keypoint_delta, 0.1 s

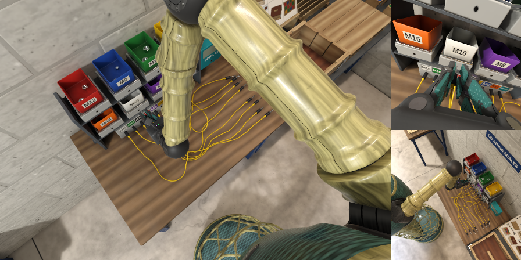R -208 810 413, -57 45 69, 77 0 64, 12. Camera 984, -2 92 40, 100 2 0

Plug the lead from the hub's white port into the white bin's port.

R494513507509501508490501493
